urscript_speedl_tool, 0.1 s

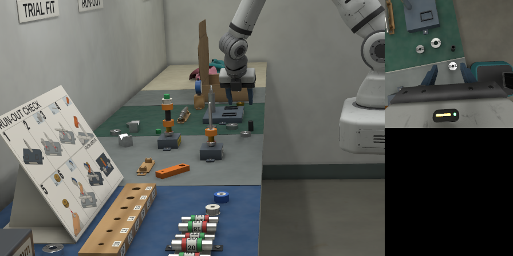R 139 389 1970, 11 87 49, 97 1 -23, 57. Camera 514, -1 23 97, 100 5 0

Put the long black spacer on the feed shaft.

speedl(in_tool([0.150, 0.034, 0.150, -0.06, -0.05, 0.19]), a=5)
rq_move(124)
